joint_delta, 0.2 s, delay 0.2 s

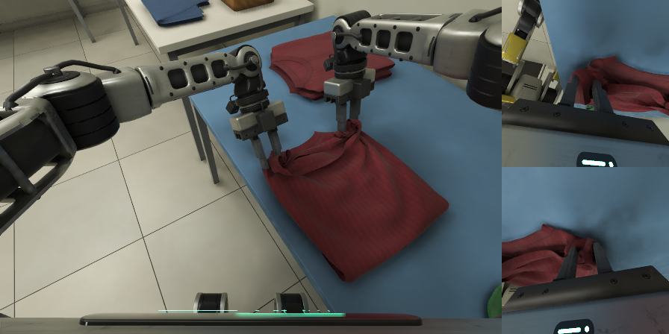R joints 86 17 -114 42 -77 94 -7, 525 -246 844, -35 -21 -91, 51 -86 0, 30. L joints 72 5 -88 55 -68 87 77, 413 -46 840, -53 -31 -79, 50 -86 0, 28. Torso joints 401. Base. Head 0 56. Camera 111 0 1262, 56 0 -83, 0 -100 0

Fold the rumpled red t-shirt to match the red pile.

R516510508519500493505500 L512498506477507519486500 B500500500
